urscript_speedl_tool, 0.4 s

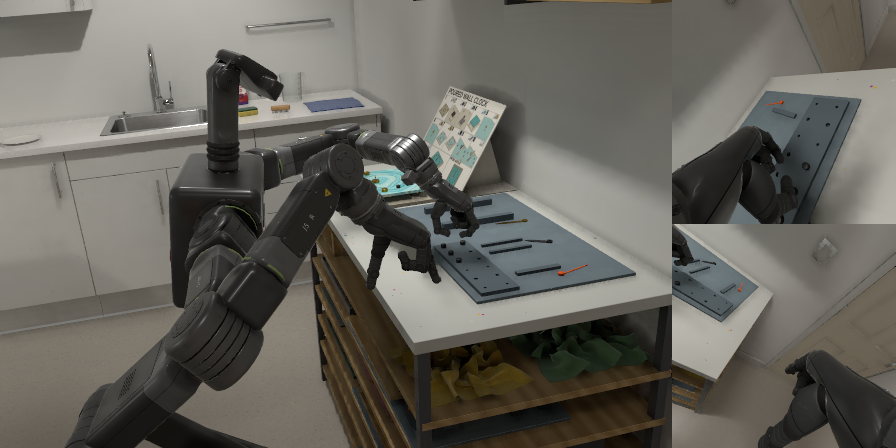R 78 460 938, 0 100 1, 100 0 9, 65, tips 15 -9 124, 15 99 126, 7 44 74, -10 40 66, -21 39 60. L 233 576 1369, -1 100 0, -96 -1 29, 9, tips 18 -30 106, 18 -64 108, 7 -44 74, -10 -40 66, -21 -39 60. Base. Camera 645, -3 36 93, 100 7 0

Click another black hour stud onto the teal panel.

speedl(in_tool([0.001, 0.000, 0.000, 0.00, 0.00, 0.00]), a=5) # right
rq_move(83) # right
set_thumb([0.000, 0.000, 0.000]) # right
set_index([0.000, 0.000, 0.000]) # right
set_middle([0.000, 0.000, 0.000]) # right
set_ring([0.000, 0.000, 0.000]) # right
set_little([0.000, 0.000, 0.000]) # right
speedl(in_tool([0.032, -0.029, 0.080, 0.00, 0.00, 0.00]), a=5) # left
rq_move(230) # left
set_thumb([0.000, 0.000, 0.000]) # left
set_index([0.000, 0.000, 0.000]) # left
set_middle([0.000, 0.000, 0.000]) # left
set_ring([0.000, 0.000, 0.000]) # left
set_little([0.000, 0.000, 0.000]) # left
set_base([0.000, 0.000, 0.000])
